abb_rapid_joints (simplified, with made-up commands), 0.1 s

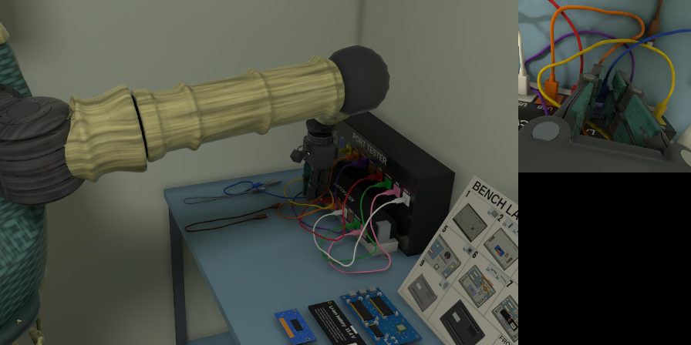R joints 98 38 55 81 104 57 -105, 869 -276 65, 5 6 -100, 62 78 8, 15. Torso joints 777. Base. Camera -471 -927 862, 76 47 -45, 53 -85 2
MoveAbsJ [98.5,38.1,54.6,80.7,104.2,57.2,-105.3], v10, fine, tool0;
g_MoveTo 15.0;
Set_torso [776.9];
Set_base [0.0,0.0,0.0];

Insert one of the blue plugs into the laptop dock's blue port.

MoveAbsJ [98.0,37.9,54.9,79.0,104.8,57.6,-106.7], v80, fine, tool0;
g_MoveTo 0.0;
Set_base [0.1,0.0,0.0];
